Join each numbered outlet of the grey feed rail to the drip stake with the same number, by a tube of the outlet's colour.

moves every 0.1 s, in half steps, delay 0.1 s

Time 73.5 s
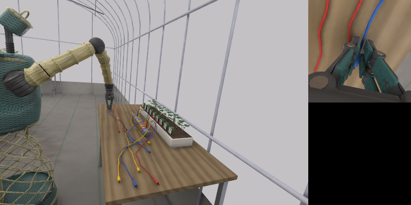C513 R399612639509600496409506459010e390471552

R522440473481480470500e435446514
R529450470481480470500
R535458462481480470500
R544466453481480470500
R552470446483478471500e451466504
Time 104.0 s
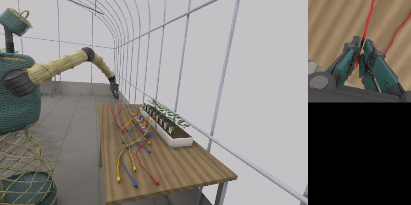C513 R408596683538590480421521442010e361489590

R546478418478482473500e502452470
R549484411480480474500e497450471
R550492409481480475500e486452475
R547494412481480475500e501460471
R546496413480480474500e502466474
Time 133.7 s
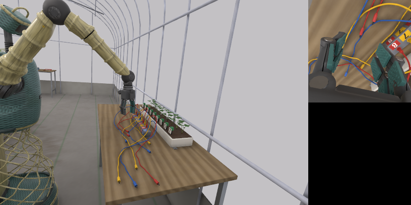C513 R463581509503600497577499564060e381451457

R495500508504504504500
hold
hold
hold
R500500500
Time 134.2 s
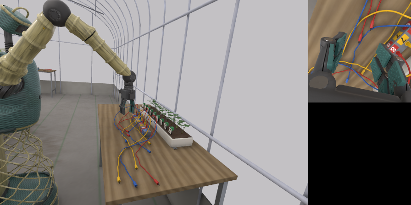C513 R462581510500600500578500562060e382452455

R500504500
R500516502
R502534502
R504556502500502500500
R506574503
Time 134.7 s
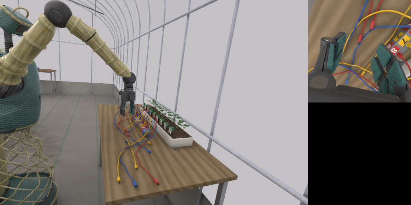C513 R463586510500600500578500562060e385455458

R504580502500502500500e539538514
R504576502500502500500
R504560502502502500500
R502542502
R500520502500502498500
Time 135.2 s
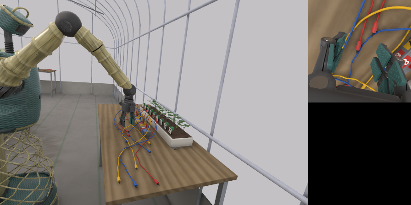C513 R464605511499600500580500560060e393464462

hold
R500498500500500500500
hold
hold
R498524502500498500460
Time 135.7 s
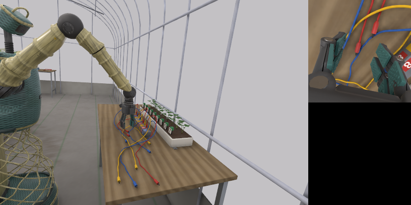C513 R464606511500600500580500560060e394464462

R496546502500496500460
R498562502500496500461
R500560502e525532510
R498544500e520526506
R498524500e510514505
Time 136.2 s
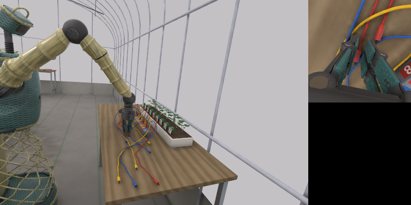C513 R464619511500600500578500562016e399471465

Re504506502
R498512500500500500484
hold
hold
hold
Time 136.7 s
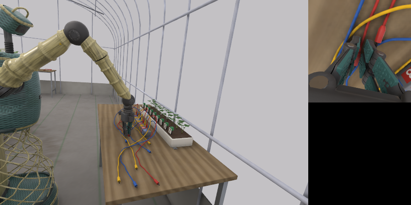C513 R464620511502600500578498562010e399471466

R496510498500500504500
hold
hold
R496488498
R496460498
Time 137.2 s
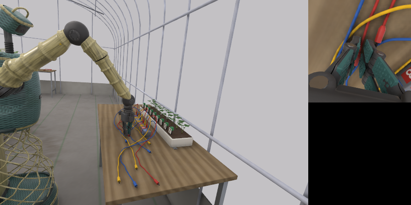C513 R464620511501600500578499562010e399471466

R498422500e470460477
R498398502e459450470
R502394504504504498500e457452466
R507402509510508497500e460460460
R517416516518516496500e469472451
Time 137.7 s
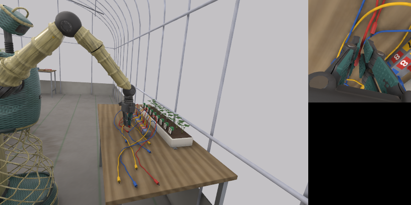C513 R464598512501600503580498560010e389459457

R520426522525522494500e475484443
R522434524529524493500
R520440526529524491500
R517446534529524491500
R514452542529524491500
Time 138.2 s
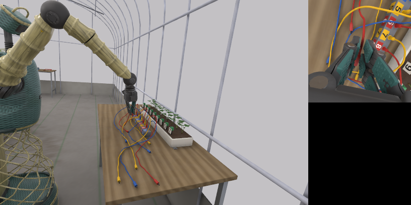C513 R469579518510596524589480541010e383455444

R513460550531524491500
R511466555531524491500
R508472563529524493500
R505478573529524491500e502502502
R504482579529524491500
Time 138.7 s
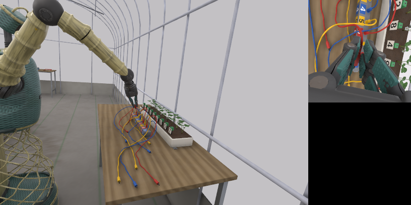C513 R472570532525586545593466513010e381454442

R502488579531524491500
R503490577531524491500
R505492577529524491500
R505494577529524491500
R505496577529524491500
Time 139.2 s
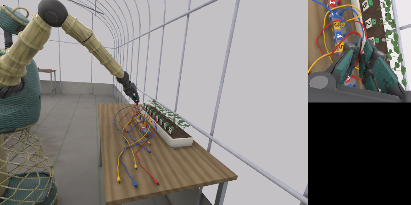C513 R473567553543569558590460482010e384455450

R507500575531524491500
R509502575531524491500e527520549
R511504575529524491500e529522557
R509504577529524491500e530528559
R511506575529524491500e534534562
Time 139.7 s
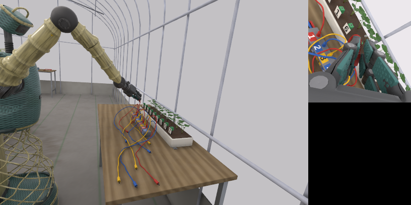C513 R476567573561549562579463452010e390460464

R513508572529524491500
R513510574529524491500
R513512574529526491500
R519514568529526491500
R526518561529524489500e538566568
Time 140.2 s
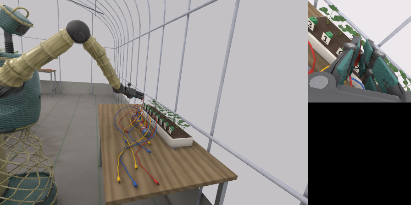C513 R480569592578528556562474426010e399472482

R533522551531524489500e538572564
R540526546531524491500e536578562
R549530537529524491500e535584558
R551532529527524491500e531586553
R544526520523518492500e524572543
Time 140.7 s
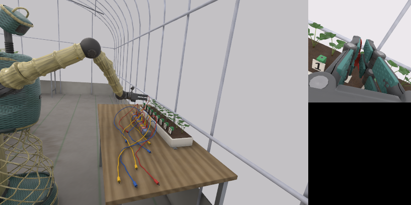C513 R491575604591507542542492410010e408492498

R531520513517512494500
R516508506508506497500
R504502502
hold
hold
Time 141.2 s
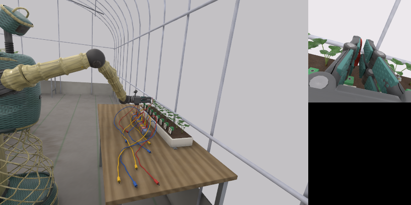C513 R496579607594501535535500406010e410499502

R494518501
R490534501500500502500
R492528501
hold
hold
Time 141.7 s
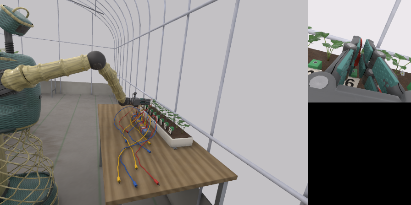C513 R495583607594501535535500406010e411502503

hold
hold
R500508500
R500514500
R502514502498500500500
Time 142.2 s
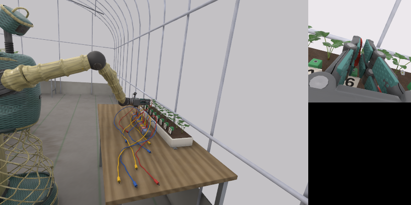C513 R495585607594501535535500406010e411503503

R504510502
R504508502
R504510502
R504510502500500502500
hold
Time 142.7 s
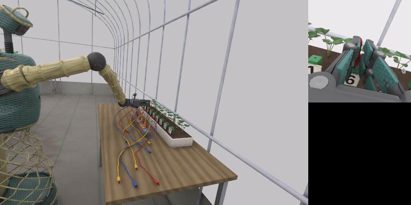C513 R495586607594502535535499406010e412504503

hold
R502514500
R500518500
R502524500
R502528500500500504500
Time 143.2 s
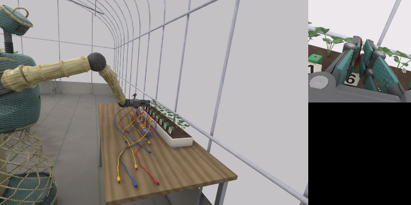C513 R495587607594501535535499406010e412505503

R502532500
R504536500
R504536502497500508500
R504536502
hold
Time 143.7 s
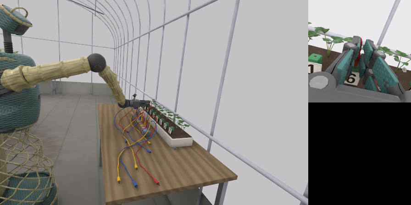C513 R495588607594501534534500406010e412506504

hold
R504530500
R504532500e499504506
R504534500
hold
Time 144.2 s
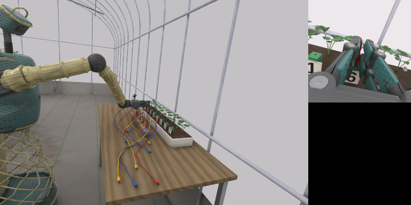C513 R495588607594500535535500406010e412506505

hold
R502522500497500506500
R502512500500500504500
R500504500500500502500
R500498500500500500500
R500496500
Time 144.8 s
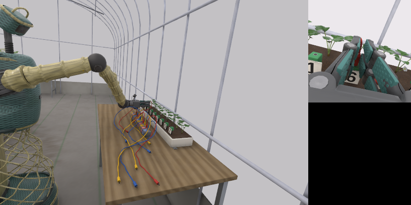C513 R495588607594500535535500406010e412506504

hold
hold
R500496500500500498514
hold
hold
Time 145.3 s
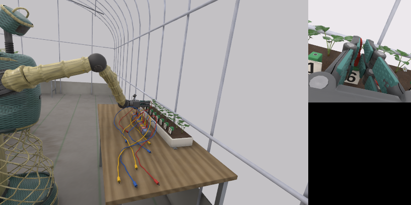C513 R495587607594499535535500406025e412505504

hold
R488500497
R469494489
R453482483496494502500
R445468483485488505500e483436468
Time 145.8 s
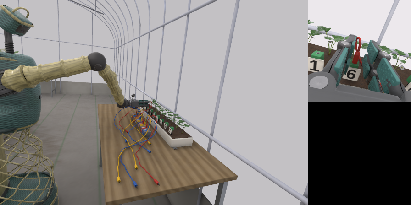C513 R489586605593500536536499407024e411502501

R450460481477482506504e473416463
R455458484473478507500e468412459
R462462480473476509503e466416455
R462466474471476509500
R461472462471476509500
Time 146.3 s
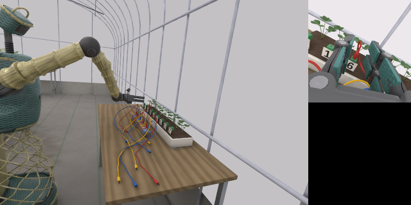C513 R477576599584516551554481418031e403480490

R458476454471476509500
R461482448471476509504
R463488446471476509500e459438444
R467492445471476509500e459446448
R473496443471476509500e461452448
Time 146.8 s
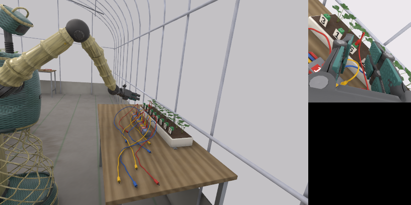C513 R467572586570537561572467439035e393463475

R480498442471476509504e467460449
R484502438471476509500e469466449
R486506436471476509503e473474451
R490510433471476509500e477480452
R496510433471476507500
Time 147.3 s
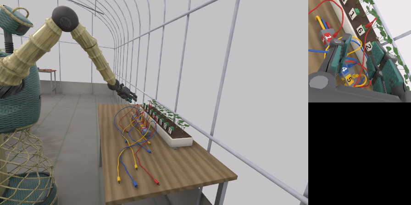C513 R463573569552558563585460466041e386455461

R501512432471476507500
R501514432471476509504
R500514434471478509500
R498514434471478509500
R500514436471476509500
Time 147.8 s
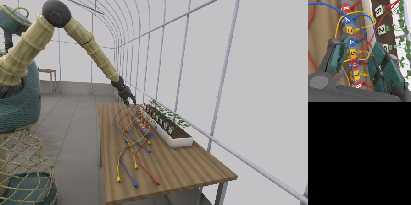C513 R462577551534577554592461496045e383454451

R500516438471476509505
R500520440471476507500
R497526449471476507500e505504507
R496532455469478507500e510506517
R498538460469478509504e515508530
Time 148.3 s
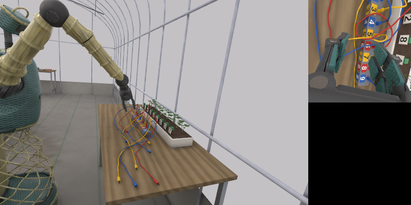C513 R462583535518591538592471526050e383455449

R497542466471476509500
R495548473471476507500
R494554479471478507500
R493558485471478507505
R493562489471476507500
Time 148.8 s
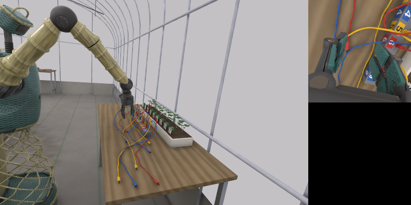C513 R461596528505599515585488551059e389459462

R493556493475478508500e526528561
R494544495481484506500e520524546
R498526496488492503500e511514531
hold
R498500502
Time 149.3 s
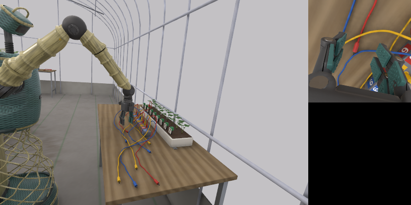C513 R460606527499600500578500562059e393463473

hold
hold
hold
R488508517500506500488
R474520536500512500463
R458534560500520500500
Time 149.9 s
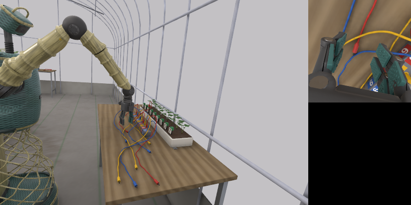C513 R458607529500600501580500560050e393463478

R453544570500526500481e496506580
R465548553500520500500e504516565
R482544524e508520537
R493536505500502500500e511520515
R498524502e509514507
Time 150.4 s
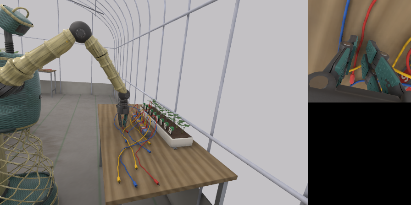C513 R450619541500600500588500547020e394467492

R500510502
hold
hold
R500502500500500500480
hold
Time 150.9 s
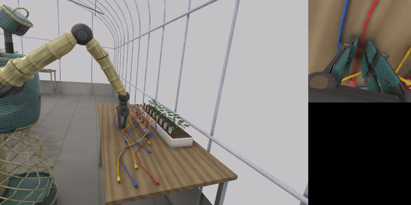C513 R450621541500600500588500547019e394468492

hold
hold
hold
hold
hold
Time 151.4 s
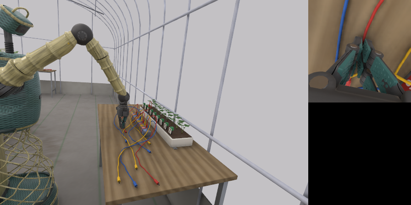C513 R450621541500600500588500547004e394468492

hold
R493498513
R483498528
R473498548
R468496559
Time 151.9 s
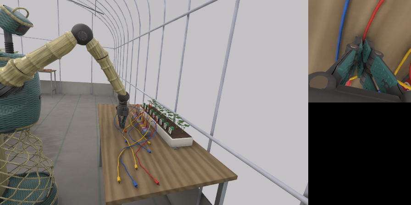C513 R448621545500600500588500547004e393467497

R464496565
R464496563e484498539
R471496549e489498527
R481498534
R492498517502500500500
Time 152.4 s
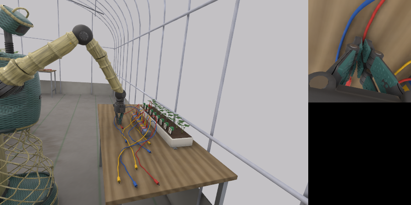C513 R439620560500600500588500547004e389466507

R497500506
hold
hold
hold
R500500500500500500513
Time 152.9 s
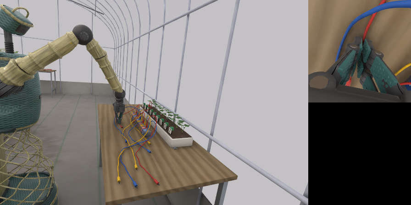C513 R439620561500600501588500547004e389467507

hold
hold
hold
R500488498500498500505
R503466494
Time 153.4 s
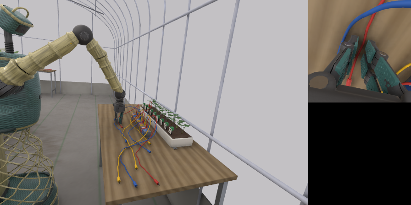C513 R439620561500600501588500547021e389466507

R515452473500496500515
R534450443500494500500
R543462430500492500510e509486429
R536474441500494500500e510492441
R519486466e505498464
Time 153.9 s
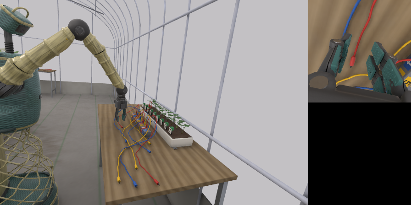C513 R446609550500600501586500552044e389461492

R507494489e501500488
hold
hold
hold
R498520498500500500476
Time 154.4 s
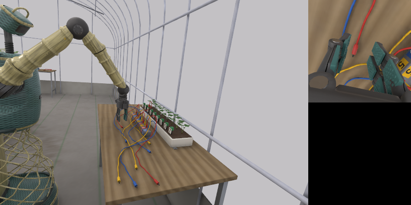C513 R447608547500600501585500552044e389461491

R496542496498500500500
R495556493
R496554496
R496540498
R498524500
